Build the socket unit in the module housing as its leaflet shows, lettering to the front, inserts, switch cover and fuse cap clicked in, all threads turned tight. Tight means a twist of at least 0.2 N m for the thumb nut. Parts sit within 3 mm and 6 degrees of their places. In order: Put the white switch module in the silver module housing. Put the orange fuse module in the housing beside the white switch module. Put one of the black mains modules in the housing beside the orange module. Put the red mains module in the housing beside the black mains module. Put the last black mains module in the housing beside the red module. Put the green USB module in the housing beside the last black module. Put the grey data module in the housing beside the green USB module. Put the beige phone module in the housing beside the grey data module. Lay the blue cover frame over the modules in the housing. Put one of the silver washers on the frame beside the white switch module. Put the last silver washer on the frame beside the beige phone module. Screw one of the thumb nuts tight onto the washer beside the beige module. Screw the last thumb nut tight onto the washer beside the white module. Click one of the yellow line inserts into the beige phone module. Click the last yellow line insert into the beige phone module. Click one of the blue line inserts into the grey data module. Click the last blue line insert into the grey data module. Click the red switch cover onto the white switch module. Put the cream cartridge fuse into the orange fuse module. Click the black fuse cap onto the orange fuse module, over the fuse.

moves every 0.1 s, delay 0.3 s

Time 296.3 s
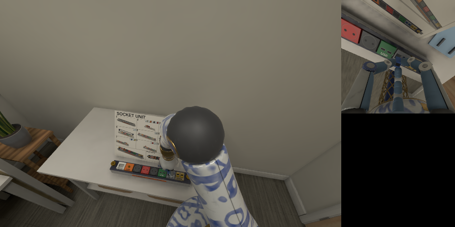C543 R499677331500600500599500484014t500486646i514508646m487507646e511546287

R500508499
R500508500
R500507500
R500504500
hold
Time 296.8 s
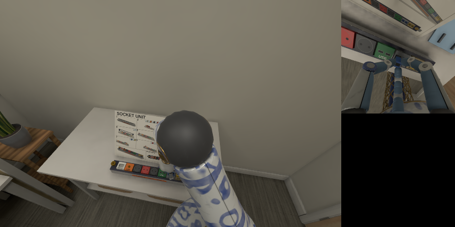C543 R499681330504600504597497475014t500486646i514508646m487507646e507548286

hold
hold
hold
R500503500t500509496i484492491m514493492
R500506500t500514493i478489486m520490488
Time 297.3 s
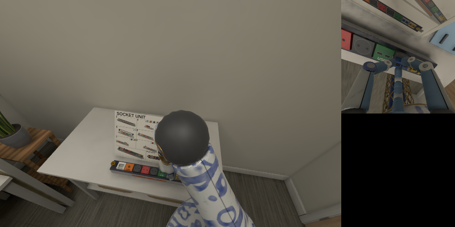C543 R499683330504600504597497475014t500486646i514508646m487508646e506549288

R500508500
R500508500
R500508499
R500509500t500513493i480488488m519489488
R501509499
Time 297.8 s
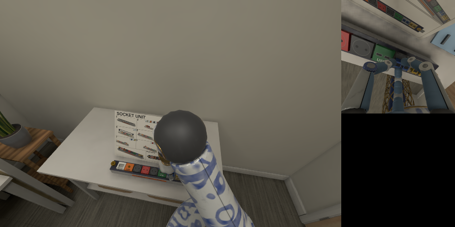C543 R499684330504600504597497475013t500487645i514508645m488507645e505550289

R501508499
R500504500
R500501500
R500499500
R500497500
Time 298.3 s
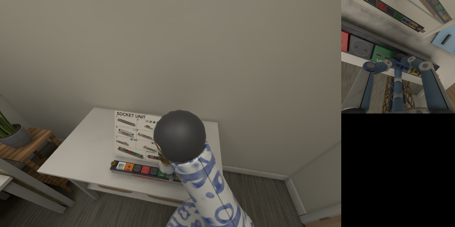C543 R499685330503600504597498475012t500487645i514507645m489506645e505551290

R500497500
hold
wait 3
Rt500507496i489494494m510494494
Rt500499500i499500500m501500500
R500498500i501500500m499500500
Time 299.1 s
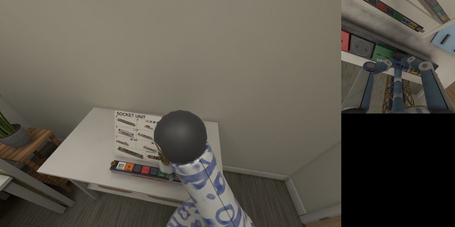C543 R499684330504600504597497475013t500486645i514507646m488506645e506550289

Rt500499500i501501500m499501500
Rt500498499i501501499m499501499
Rt500497500i502501500m498502500
Rt500494501i505503500m494504500
Rt500494502m494504501
Rt500495501
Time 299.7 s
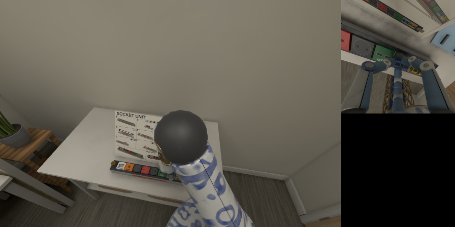C543 R499684330504600504597498475018t500484645i516508646m486507645e506550288

hold
R500498499
R500496500t500499500m499501500
R501492500
R501486501
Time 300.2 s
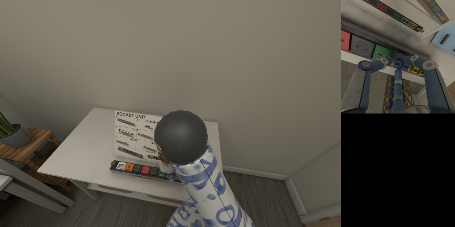C543 R499684330504600504597497475031t500477646i521511646m480511646e506550288

R508478504
R521471510i500501500
R536473517
R549481524
R556491530499499499500
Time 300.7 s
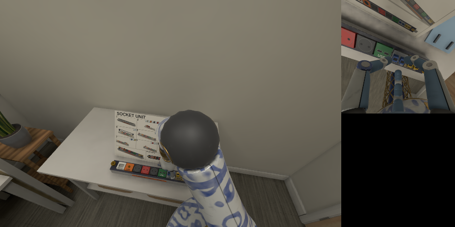C543 R502675331503600504597498475032t500476647i521511646m479512646e509546285

R558498535499498499500
R552504541500496500500
R544508548500493500500
R532512555499490500500
R518516561499488500500
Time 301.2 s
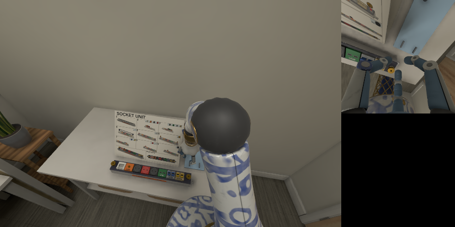C543 R531669350503600503598498478032t500476647i521512646m479512646e524545294

R505519564500487501500
R495521565500485501500
R491521561500485501500
R490521554500487501500
R492519540501490501500
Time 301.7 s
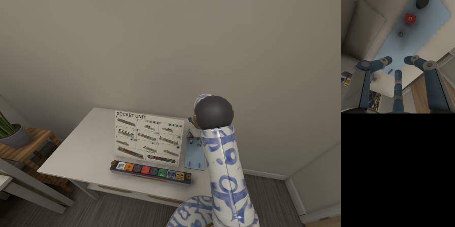C543 R541677378502600500600498498032t500476647i521512646m479512646e528560314

R494516524501494501500
R496511512
R498506505
R498502502501499500500
hold
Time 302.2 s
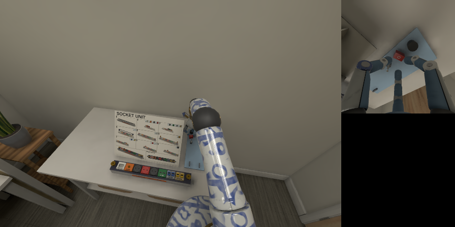C543 R537687400501600499599500517032t500476647i521512646m479512646e530584330

R499500500
hold
hold
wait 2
Rt500497500i503501500m497501500
hold
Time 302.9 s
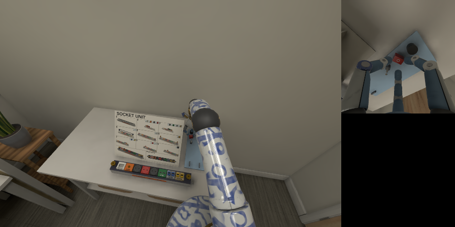C543 R537688401501600499598500517032t500476647i521512646m479512646e530585330

hold
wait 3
R499506499501500501500
R499512498501499501500
R500514498
R500512499
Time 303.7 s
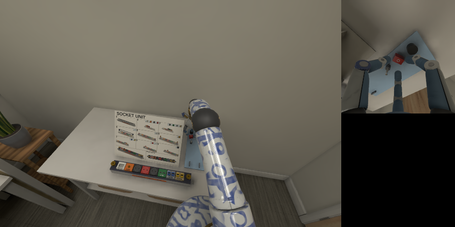C543 R537688401500600500598500517038t500473647i524513646m477513646e530585330

R500507499
hold
R500500500
hold
hold
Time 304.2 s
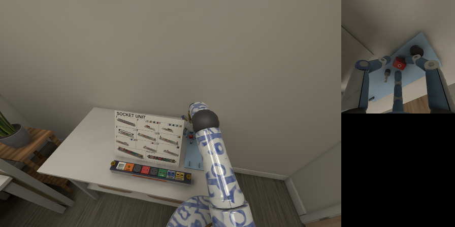C543 R536694400500600500598500518038t500473647i523513646m476513646e530587331

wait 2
Rt500505500i496498500m504498500
hold
Rt500505500m504498500
Rt500505500i496498500m504498500
Rt500505500m504498500
Rt500505500i496498500m504498500
Rt500505500i496498500m504498500
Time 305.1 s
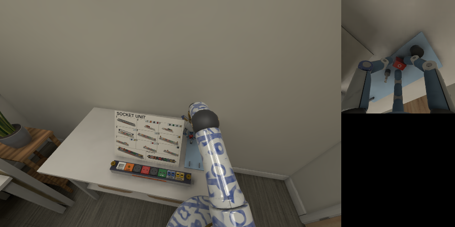C543 R536694400500600500598500518028t500479647i519511646m481511646e530587331

Rt500505500m504498500
Rt500501500i500501500m501500500
Rt500503498i496498498m505497497
Rt500506496i491495495m509495495
Ri490494495m510494495
hold
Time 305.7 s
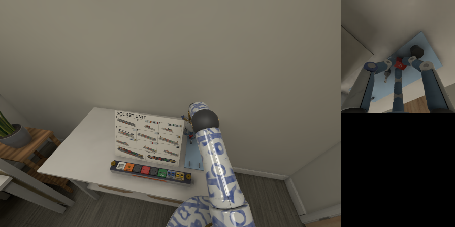C543 R536694400500600500598500518019t500485647i517510647m484509647e530587331

Rm509495496
Ri491496496
hold
hold
R500497500
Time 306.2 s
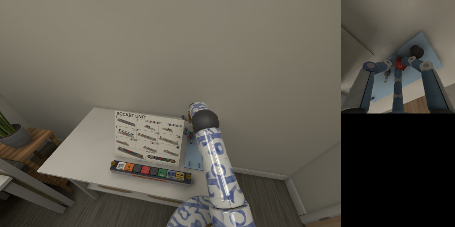C543 R536694400500600500598500518016t500486646i515508646m486508646e530587331

R500493500
R500487499
R501481496
R504474485500502500500
R507469471500503500500
R511473454499504500500
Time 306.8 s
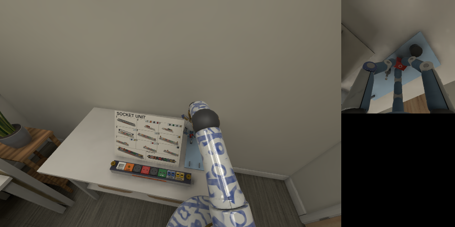C543 R536690400500600501598500518016t500486646i515508646m486508646e530583330

R514480442499505500500
R515484437499506500500
R512486435499507500500
R501488435498507500500m509497496
R487489438498507500500
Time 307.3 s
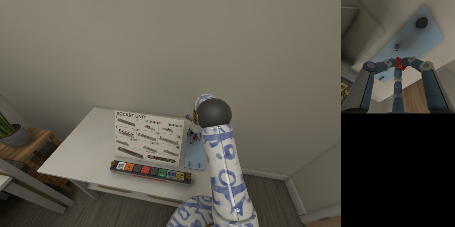C543 R542677378500600502599500511016t500486646i515508646m486508646e532559314

R468491448499506500500
R452495461499506500500
R441499476498505499500
R436501488498503499500
R434502495499503500500
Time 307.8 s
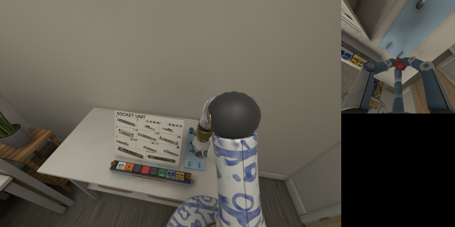C543 R537671350499600502600501500016t500486646i515508646m486508646e530545297

R434503498500503501500
R434503500500502501500
R433503500500502501500
R434503500500502501500
R434502500500502501500
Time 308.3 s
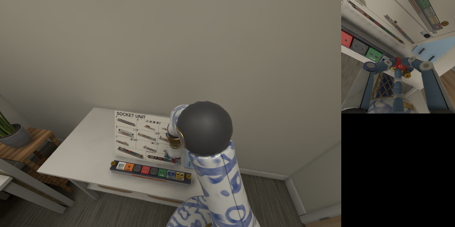C543 R500672342500600500600500492016t500486645i515508646m486508646e510548290

R434502501500503501500
R434503501501503501500
R434503500501502501500
R435503500501502501500
R441505501500502501500
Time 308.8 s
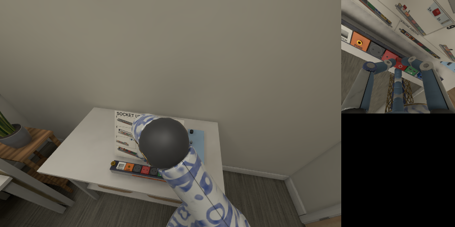C543 R463673342500600500599500487016t500486645i515508646m486508646e493559288

R450507501500502501500
R468509501
R483509501t500505498m510496495
R493506501
R498503501
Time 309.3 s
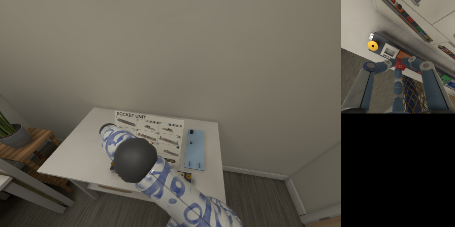C543 R434676341500600499599499484016t500486645i515508646m486508646e481573288

hold
hold
hold
hold
hold
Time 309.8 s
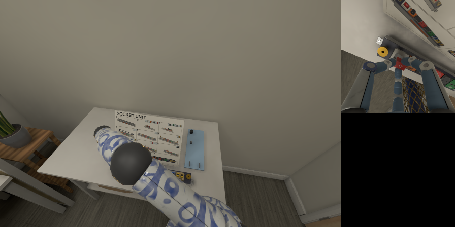C543 R429679342500600500599500484016t500486646i515508646m486508646e478577289

R499504500501502499500
R497508500501504499500
R498508501500503499500
R500507501
R500506500
R500506500t500504498i490497495
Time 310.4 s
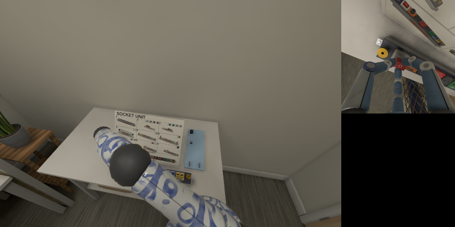C543 R428681342501600501598500481016t500486646i515508646m486508646e477579289

R500504500
hold
hold
hold
hold
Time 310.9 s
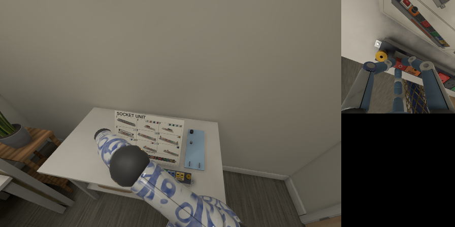C543 R428684342501600500598499480016t500486646i515508645m486508646e476581289

R500502500t500509496i485494493m515493492
R500504500t500514493i479490488m521490487
R500506500
R500507500m521490487
R501507500
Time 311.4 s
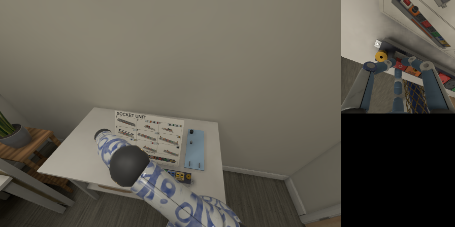C543 R428684342501600500598499480015t500487645i515508645m486508646e476581289

R501509500
hold
Rt500514493i481489489m519489489
R501504500
R501500500
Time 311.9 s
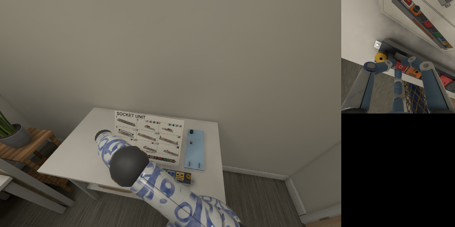C543 R428686342500600501598500480014t500488645i515508645m487508645e475582290

R501498500
R501496500
hold
hold
hold
Rt500515492i480491489m520490488
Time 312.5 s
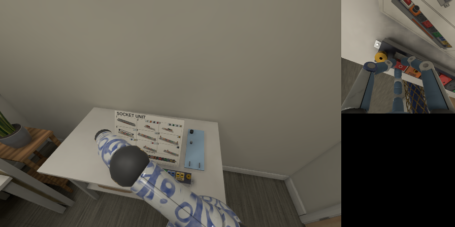C543 R428685342501600500598499480014t500487645i515507645m486507646e476581289

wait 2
Rt500508497i490495495m510494495
R501497500t500499500i500499500m500499500
Ri501500500m499500500
Rt500499499i501501499m499501499
Rt500499499i501502499m499502499
Rt500498500i502502500m499502500
Rt500492500i506504500m494504500
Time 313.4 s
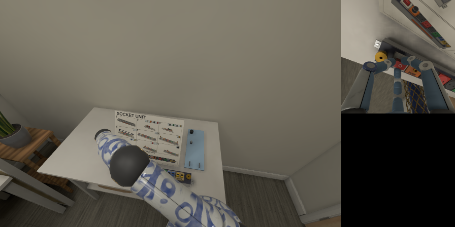C543 R428684342501600501598499480018t500485646i516507646m484508647e476581289

Rt500492501i504504501m495504501
Ri503503501
Rt500496501
R499498500t500495501m499500500
R499496500
R499494500t500494501
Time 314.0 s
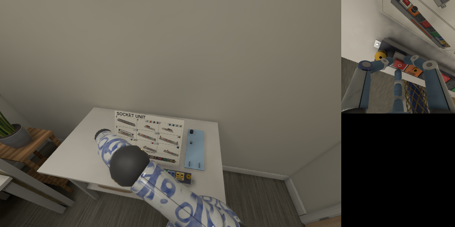C543 R428684342501600500598499480030t500479646i521511646m479512646e476581290

R500491500
R501492500t500496501
R501496499t500500501
Rt500502500
hold
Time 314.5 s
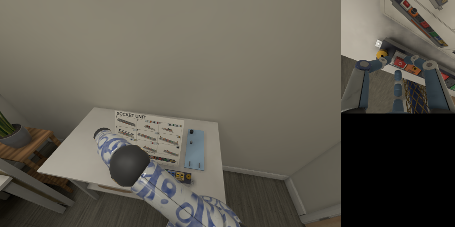C543 R428682342501600501598499480035t500473646i521512646m478512646e477580289

hold
R506495500t500506500i496498500m504498500
R514492500
R529491500t500505500i496498500m504498500
R542492500t500502499i499500499m501499499
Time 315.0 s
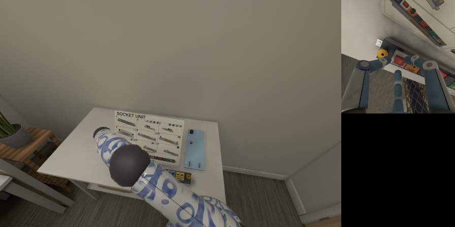C543 R428681342501600500598499480034t500474647i521512646m478512646e477579289

R555493499t500506498i493496497m507496497
R562494499500499500500t500502500i498499500m502499500
R565495499t500504498i495497498m505498498
R565496499t500509496i489494495m511494495
R565496499499499499500t500501500i499500500m501500500
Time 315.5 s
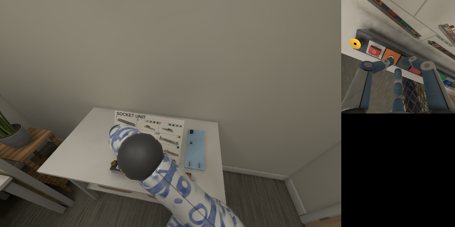C543 R450676342500600501598500480019t500483646i515508645m485509645e485566288

R566495499t500503500i497498499m503498499
R565496500t500494503i507504504m493504504
R565496500t500495502i506503503
R565496499
R565496500499499499500
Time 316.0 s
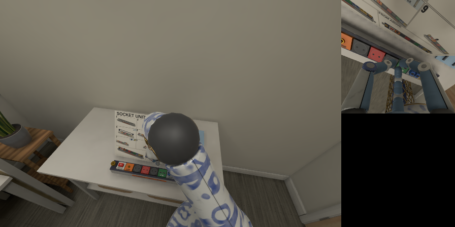C543 R485674342500600501598501481008t500487645i510506644m490506644e503552289

R565496503
R564497507
R561499516500500500500
R555501527
R539505543
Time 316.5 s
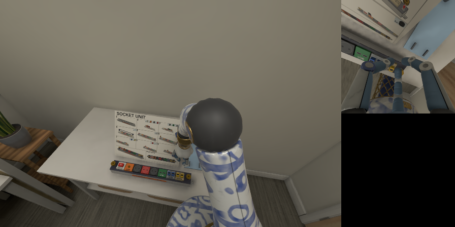C543 R521672343500600501598500482020t500482647i515509646m485509646e520545291

R521508555500499499500e508526538
R504511561
R492513561
R487514555
R488515546
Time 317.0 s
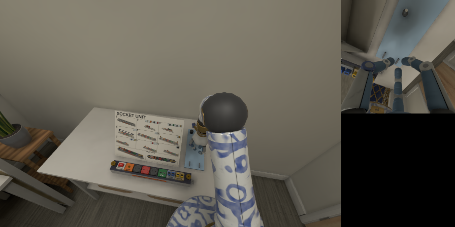C543 R542674364500600500599500483020t500482647i515509646m485509646e530552305

R492514530
R495512515
R496507507
R498504503
hold
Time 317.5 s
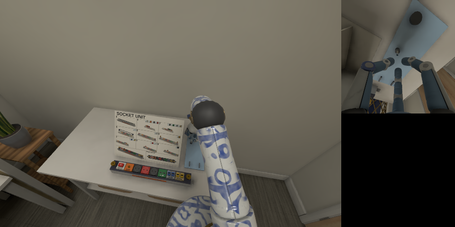C543 R538682387500600499599500484020t500482647i515509646m485509646e528570321

hold
hold
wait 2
R499506501t500505500i496498500m504498500
R498513502499500500500
R499515502t500505500i496498500m504497500
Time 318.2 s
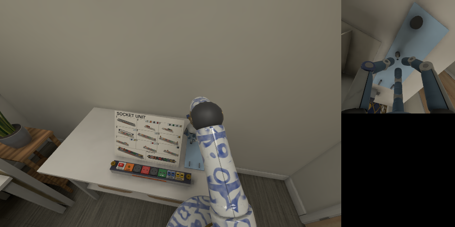C543 R537684388500600501599500484020t500482647i515509646m485509646e528572323

R500512500t500505500i495498500m504497500
R500507499t500505500i496498500m504497500
Rt500505500i495497500m505497500
Rt500505500i495497500m505497500
Rt500502499i497498498m503498498
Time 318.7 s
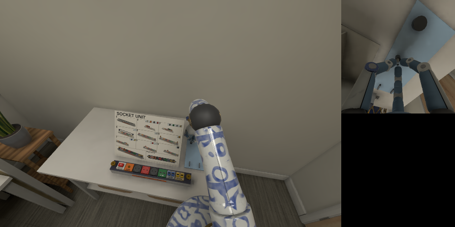C543 R537689389500600499599500484009t500488647i511506647m489506647e527576325

Rt500505497i493496495m507496495
Rt500506495i491495493m509495493
Ri492495495m509496495
R500498500t500506497
R500495501m508496496
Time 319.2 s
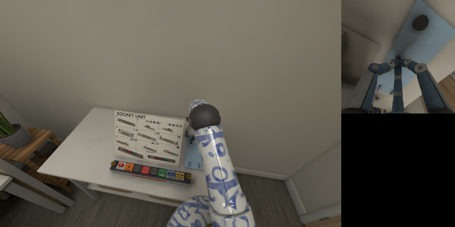C543 R536690389500600500599500484003t500492647i508505647m492504647e527576326

R500491500
R500487499
R500485497
R501483493
R502482479500499500500
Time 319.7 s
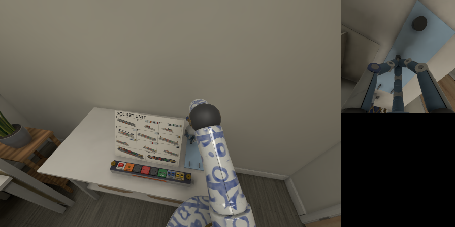C543 R536688389500600500599500484002t500492646i508504646m492505646e527575325

R504480463500498500500
R505482448499497500500
R505486439499496500500
R499490436499495500500
R490491437499494500500
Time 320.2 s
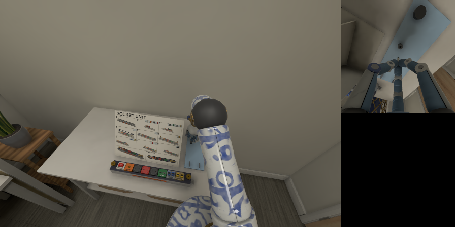C543 R537679380500600501599500485002t500492646i508504646m492505646e528564317

R473492446499492499500
R457494457498491499500
R445496471498491500500
R438498483499491500500
R436499493499492500500
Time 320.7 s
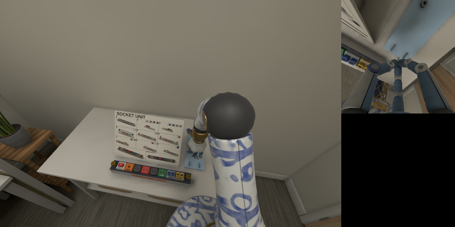C543 R531672346500600501600500497002t500492646i508504646m492505646e526545294

R434499498499492500500
R435499500500492501500
R435499501500492501500
R435500502500492501500
R435500502500492501500
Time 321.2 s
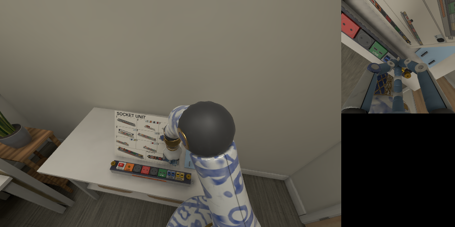C543 R500671339501600500599499511002t500492646i508504646m492505646e515546289

R435500502500492501500i492497496m508495495
R436500502500493501500
R442502502501493501500
R451504501501494501500
R467506501500496502500
